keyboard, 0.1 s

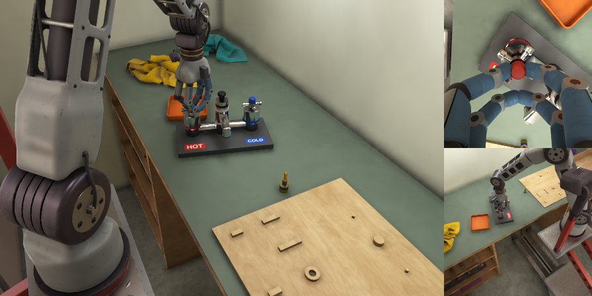R -79 563 873, 0 100 -1, 69 1 72, 10, tips 19 -13 144, 18 14 145, -18 4 141, -18 -4 141. Base. Camera 690, 0 64 77, 100 1 0

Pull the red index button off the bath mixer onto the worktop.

> r3 x10
